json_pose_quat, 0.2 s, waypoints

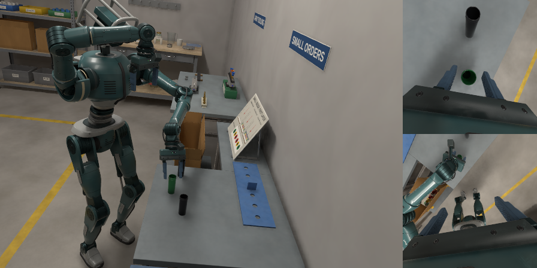R 401 -113 1301, 0 0 -100, 0 -100 0, 110. L 565 -85 917, 35 -30 -89, -64 -77 0, 58. Base. Camera 1224 -969 1685, -47 77 -44, 82 57 12
{"right": {"position": [0.401, -0.113, 1.301], "rotation": [0.001, -1.000, 0.001, -0.001], "gripper": 0.110}, "left": {"position": [0.565, -0.085, 0.917], "rotation": [0.083, 0.914, -0.329, 0.224], "gripper": 0.058}, "base": [0.000, 0.000, 0.000]}

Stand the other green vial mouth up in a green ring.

{"left": {"position": [0.566, -0.085, 0.893], "gripper": 0.046}}
